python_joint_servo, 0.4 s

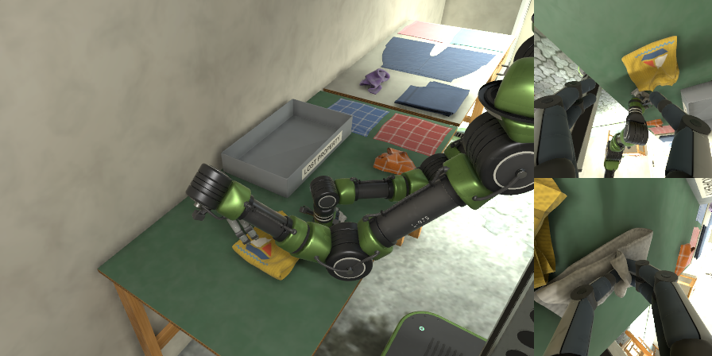R joints -44 26 68 -5 -97 122, 498 49 28, 14 -70 -71, 13 -69 71, 0, tips 0 -6 147, 12 8 148, -12 8 148. L joints 32 37 91 51 -116 151, 563 404 265, -20 -31 -93, 83 -56 1, 75, tips 0 46 145, 12 -46 147, -12 -45 146. Torso joints 627. Base. Camera 53 947 1004, 49 -61 -62, -80 -59 -4
right.servo_j([-0.761, 0.456, 1.190, -0.080, -1.686, 2.131])
right.gripper.move(0.000)
right.move_thumb(0.000, -0.006, 0.147)
right.move_index(0.012, 0.008, 0.148)
right.move_middle(-0.012, 0.008, 0.148)
left.servo_j([0.555, 0.646, 1.594, 0.896, -2.016, 2.629])
left.gripper.move(0.075)
left.move_thumb(0.000, 0.046, 0.145)
left.move_index(0.012, -0.046, 0.147)
left.move_middle(-0.012, -0.045, 0.146)
torso.move(0.627)
base.move(0.000, 0.000, 0.000)

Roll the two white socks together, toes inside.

right.servo_j([-0.746, 0.442, 1.226, -0.056, -1.693, 2.117])
right.move_thumb(0.000, -0.004, 0.143)
right.move_index(0.012, 0.007, 0.145)
right.move_middle(-0.012, 0.006, 0.145)
left.move_thumb(0.000, 0.047, 0.145)
left.move_index(0.012, -0.045, 0.147)
left.move_middle(-0.012, -0.046, 0.146)
